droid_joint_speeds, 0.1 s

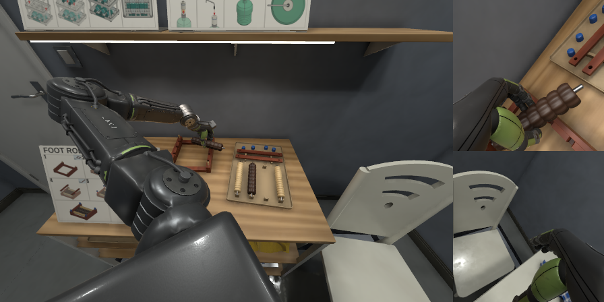R joints 107 50 -72 114 -100 98 -118, 454 -187 381, 0 0 -100, 100 0 0, 96, tips 15 -12 123, 21 106 124, 4 106 125, -13 107 122, -28 104 102. L joints 59 119 -88 105 74 -31 40, 250 647 119, -3 -3 -100, -78 -63 4, 33, tips 15 -23 124, 24 -71 125, 6 -71 125, -10 -43 56, -22 -42 51. Torso joints 366. Base. Head 62 42. Camera 60 76 601, 35 65 -67, 88 -47 0

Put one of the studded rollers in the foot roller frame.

[0.00, 0.00, 0.00, 0.00, 0.00, 0.00, 0.00, 0.00, 0.000, 0.000, 0.000, 0.000, 0.000, 0.000, 0.000, 0.000, 0.000, 0.000, 0.000, 0.000, 0.000, 0.000, 0.000, -0.04, -0.01, -0.09, -0.41, 0.05, -0.07, 0.35, 0.81, 0.000, 0.000, 0.000, 0.000, 0.000, 0.000, 0.000, 0.000, 0.000, 0.000, 0.000, 0.000, 0.000, 0.000, 0.000, 0.000, 0.000, 0.000, 0.00, 0.00, 0.00]
